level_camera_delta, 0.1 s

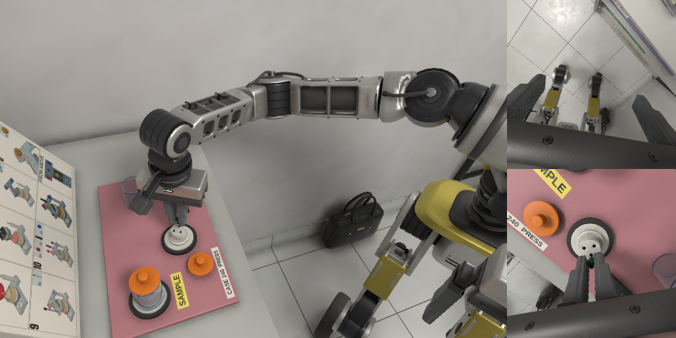R -108 545 400, 0 100 0, -99 0 16, 9. L 274 369 120, 0 100 0, -79 0 62, 110. Base. Camera 620, 5 71 70, 100 -7 0

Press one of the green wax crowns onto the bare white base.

R500507500500500500491 L500500500 B500500500
